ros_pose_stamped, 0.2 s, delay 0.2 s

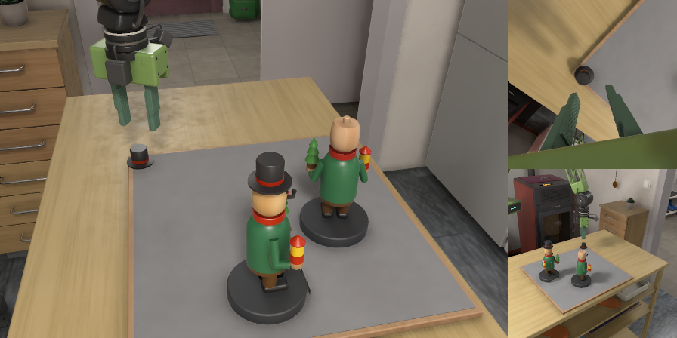R 792 139 919, 1 0 -100, 65 -76 0, 45. Camera 576 -571 1319, 44 70 -56, 85 -53 0
pose: {position: {x: 0.7920, y: 0.1386, z: 0.9191}, orientation: {x: 0.939, y: 0.343, z: 0.005, w: 0.001}}
gripper: {position: 0.0446}

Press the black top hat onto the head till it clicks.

pose: {position: {x: 0.7879, y: 0.1600, z: 0.8797}, orientation: {x: 0.939, y: 0.343, z: -0.001, w: 0.002}}
